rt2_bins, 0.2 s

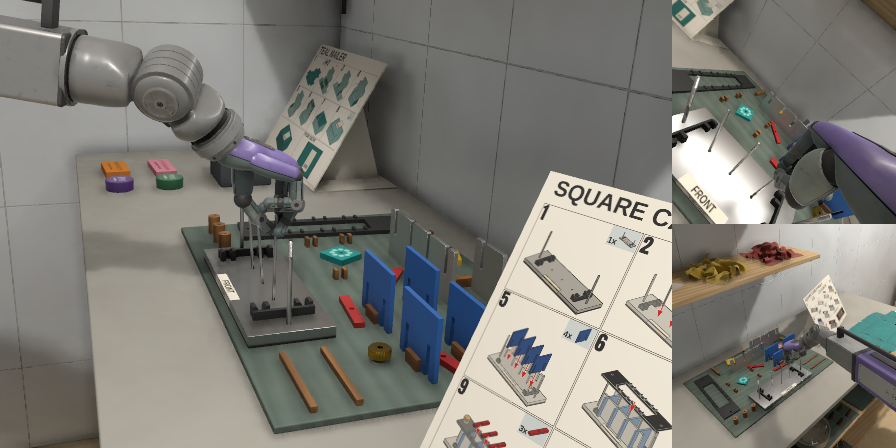R 724 -238 923, 11 0 -99, 99 5 11, 0, tips 17 45 118, 17 59 122, 4 53 121, -9 31 78, -19 32 70. Base. Camera 388 -1070 1229, 43 84 -32, 90 -44 4

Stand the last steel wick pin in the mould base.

0 127 127 126 128 128 128 254 128 128 128 128 128 128 128 127 128 128 128 128 128 128 128 128 128 128
